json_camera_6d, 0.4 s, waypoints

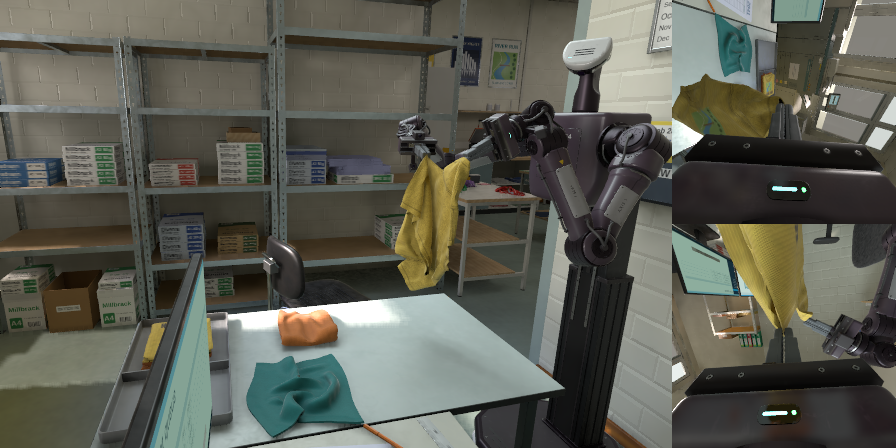R 260 -201 1234, 8 44 -90, 100 -1 8, 2. L 338 -173 1074, -86 50 -11, -44 -83 -33, 0. Base. Camera 662, 2 -97 -24
{"right": {"position": [0.260, -0.201, 1.234], "rotation": [-0.032, 0.900, 0.434, 0.996, -0.006, 0.084], "gripper": 0.002}, "left": {"position": [0.338, -0.173, 1.074], "rotation": [0.257, 0.237, -0.937, -0.443, -0.833, -0.332], "gripper": 0.000}, "base": [0.000, 0.000, 0.000]}

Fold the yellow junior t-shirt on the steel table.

{"right": {"position": [0.262, -0.197, 1.229], "rotation": [-0.031, 0.900, 0.434, 0.996, -0.006, 0.084], "gripper": 0.050}, "left": {"position": [0.338, -0.174, 1.074], "rotation": [0.257, 0.237, -0.937, -0.443, -0.833, -0.332], "gripper": 0.001}, "base": [0.000, 0.000, 0.001]}
